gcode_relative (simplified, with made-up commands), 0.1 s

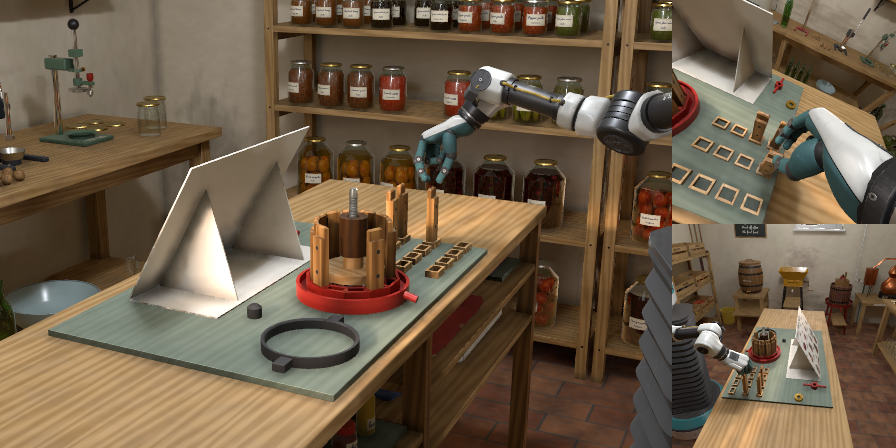R 472 -660 167, 11 28 -95, 94 -35 0, 16, tips 15 32 124, 24 62 125, 6 62 125, -10 41 66, -22 39 60. Base. Camera 473 1258 639, 10 -95 -29, -99 -11 0

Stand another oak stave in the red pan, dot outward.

G91 G1 X0.0 Y0.0 Z-3.9 A0.1 B0.0 C0.5 S15.4
